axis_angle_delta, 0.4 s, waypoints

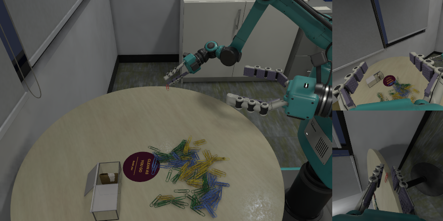R 671 -382 11, 83 35 -44, -47 0 -88, 24. L 532 194 380, 86 -50 -9, -50 -87 -1, 116. Camera 693 663 703, 0 -76 -65, -100 1 -1

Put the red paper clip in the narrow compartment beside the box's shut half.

right position: 0.3 2.4 -0.3; rotation: 0.02 0.02 1.00 2.5
left position: 0.0 0.0 0.0; rotation: -0.82 -0.54 0.18 0.1
